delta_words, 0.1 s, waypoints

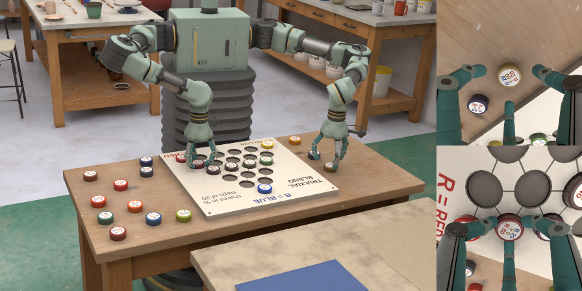R -39 821 1643, 0 100 0, 40 0 -92, 40, tips 0 -28 146, 25 14 146, -24 14 146. L 413 812 1679, 0 100 0, 11 0 -99, 78, tips 0 47 146, 41 -24 146, -41 -23 146. Base. Camera 853, 2 42 91, 100 -4 0

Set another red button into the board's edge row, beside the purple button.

R right 0 cw 1 close 14t500499500i500499500m500500501 L right 0 tipaway 0 close 1t500500500i500501500m500500500 B500500500
